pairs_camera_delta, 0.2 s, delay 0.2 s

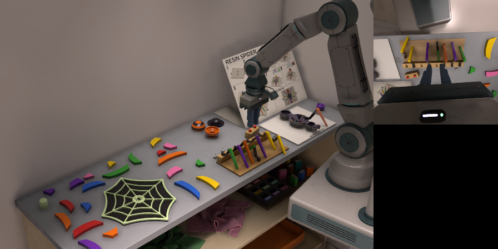R 243 -7 1935, 0 87 50, -71 36 -61, 20. Base. Camera 1108, 0 -87 -50

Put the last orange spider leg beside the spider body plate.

position x=-29 y=+33 z=-6 rotation rx=-0.5 ry=+2.3 rz=+1.7
